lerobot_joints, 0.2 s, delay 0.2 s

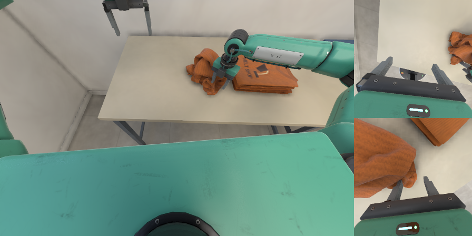R joints 88 53 -96 110 -94 83 -78, 545 -263 68, -1 0 -100, -71 -71 1, 58. L joints 109 28 -92 86 106 -98 59, 626 117 296, 0 0 -100, 0 -100 0, 110. Torso joints 576. Base. Head -5 63. Camera 119 -6 546, 45 -4 -89, -8 -100 0
{"right_j1.pos": 88.3, "right_j2.pos": 53.2, "right_j3.pos": -96.5, "right_j4.pos": 109.9, "right_j5.pos": -93.6, "right_j6.pos": 83.4, "right_j7.pos": -78.2, "right_grip.pos": 53, "left_j1.pos": 108.9, "left_j2.pos": 28.0, "left_j3.pos": -92.4, "left_j4.pos": 85.8, "left_j5.pos": 106.1, "left_j6.pos": -97.6, "left_j7.pos": 58.6, "left_grip.pos": 100, "t1.pos": 575.5, "forward.pos": 0.0, "left.pos": 0.0, "turn_left.pos": 0.0, "pan.pos": -4.6, "tilt.pos": 63.0}

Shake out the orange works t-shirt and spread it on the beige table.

{"right_j1.pos": 83.8, "right_j2.pos": 53.0, "right_j3.pos": -98.1, "right_j4.pos": 108.7, "right_j5.pos": -97.8, "right_j6.pos": 79.3, "right_j7.pos": -78.4, "right_grip.pos": 53, "left_j1.pos": 108.9, "left_j2.pos": 28.0, "left_j3.pos": -92.4, "left_j4.pos": 85.8, "left_j5.pos": 106.1, "left_j6.pos": -97.6, "left_j7.pos": 58.6, "left_grip.pos": 100, "t1.pos": 575.6, "forward.pos": 0.0, "left.pos": 0.0, "turn_left.pos": 0.0, "pan.pos": -4.6, "tilt.pos": 63.0}
